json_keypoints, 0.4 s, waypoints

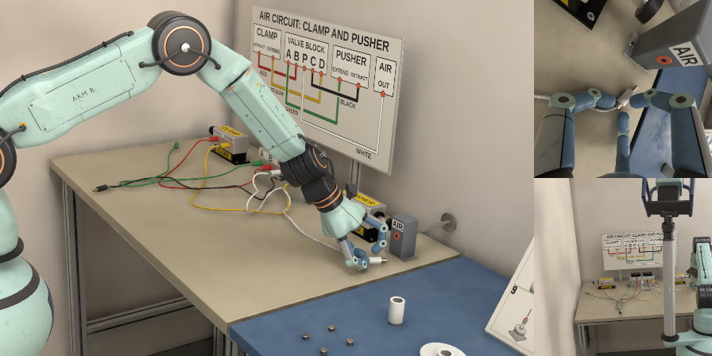R 679 -201 13, 52 -28 -80, -5 -95 30, 23, tips 0 -20 133, 16 9 132, -16 10 132. Base. Camera -275 -1205 671, 53 78 -34, 83 -55 4
{"arm": {"points": [616.6, -167.7, 109.3, 680.4, -181.2, 6.3, 678.1, -221.7, 19.0], "thumb": [0.0, -20.3, 132.7], "index": [16.5, 9.2, 131.9], "middle": [-16.0, 9.6, 131.7]}, "base": [0.0, 0.0, 0.000]}

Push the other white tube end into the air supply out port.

{"arm": {"points": [616.6, -167.7, 121.3, 680.5, -178.6, 17.5, 678.0, -224.3, 31.9], "thumb": [0.0, -22.0, 132.7], "index": [20.1, 11.5, 132.3], "middle": [-19.4, 10.7, 132.0]}, "base": [0.5, 0.4, 0.000]}
